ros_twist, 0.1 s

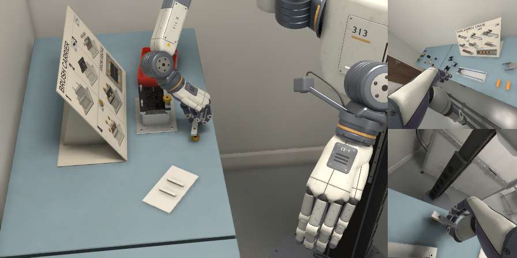R 161 -449 907, 0 0 -100, -40 92 0, 11, tips 15 30 123, 24 56 125, 6 57 125, -10 40 61, -21 40 55. L 630 68 1285, 0 0 -100, -100 0 0, 96, tips 15 12 123, 21 -106 124, 4 -106 125, -13 -107 122, -28 -104 102. Camera 1237 217 1998, -63 -40 -66, -52 85 -1

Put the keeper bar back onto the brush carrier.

right_twist: {linear: {x: 0.012, y: -0.079, z: 0.182}, angular: {x: -0.01, y: 0.00, z: 0.08}}
right_gripper: {position: 0.000}
right_thumb: {thumb_x: 0.000, thumb_y: 0.000, thumb_z: 0.000}
right_index: {index_x: 0.000, index_y: 0.000, index_z: 0.000}
right_middle: {middle_x: 0.000, middle_y: 0.000, middle_z: 0.000}
right_ring: {ring_x: 0.000, ring_y: 0.000, ring_z: -0.010}
right_little: {little_x: -0.005, little_y: -0.002, little_z: -0.014}
left_twist: {linear: {x: 0.000, y: 0.000, z: 0.000}, angular: {x: 0.00, y: 0.00, z: 0.00}}
left_gripper: {position: 0.096}
left_thumb: {thumb_x: 0.000, thumb_y: 0.000, thumb_z: 0.000}
left_index: {index_x: 0.000, index_y: 0.000, index_z: 0.000}
left_middle: {middle_x: 0.000, middle_y: 0.000, middle_z: 0.000}
left_ring: {ring_x: 0.000, ring_y: 0.000, ring_z: 0.000}
left_little: {little_x: 0.000, little_y: 0.000, little_z: 0.000}
